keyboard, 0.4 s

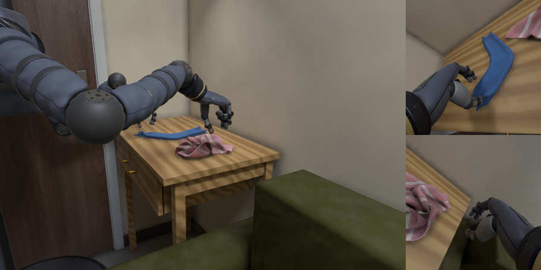R 48 211 824, 17 98 12, 82 -21 53, 35, tips 15 22 124, 24 72 125, 6 71 125, -10 40 66, -21 39 60. L -256 285 1172, 4 100 2, -72 4 -69, 47, tips 15 -16 125, 24 -77 125, 6 -78 125, -10 -40 66, -22 -39 59. Base. Camera 1144, 0 28 96, 100 0 0

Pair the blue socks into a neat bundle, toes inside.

L> a10 r24 w6 i1 e24 l2
